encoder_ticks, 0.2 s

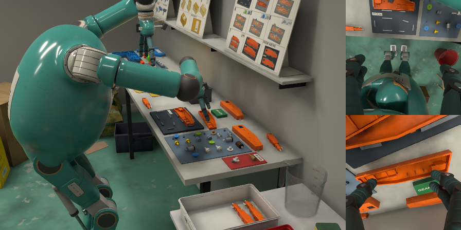R joints 87 35 -66 94 53 -90 4, 557 -47 39, 35 -8 -93, 33 94 4, 94, tips 0 -56 146, 12 55 147, -12 55 147. L joints 131 33 -63 107 -63 97 18, 298 -60 311, 0 0 -100, 0 -100 0, 126, tips 0 75 145, 12 -74 147, -12 -74 147. Torso joints 431. Base. Camera -22 -1415 661, 27 88 -39, 95 -30 -2
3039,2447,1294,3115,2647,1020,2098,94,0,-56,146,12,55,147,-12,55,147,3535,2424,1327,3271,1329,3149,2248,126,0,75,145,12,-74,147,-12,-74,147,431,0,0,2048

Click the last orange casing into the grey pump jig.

3027,2439,1336,3083,2675,1003,2173,72,0,-45,145,12,44,146,-12,43,146,3535,2424,1327,3270,1329,3149,2248,126,0,75,145,12,-74,147,-12,-74,147,431,0,0,2048
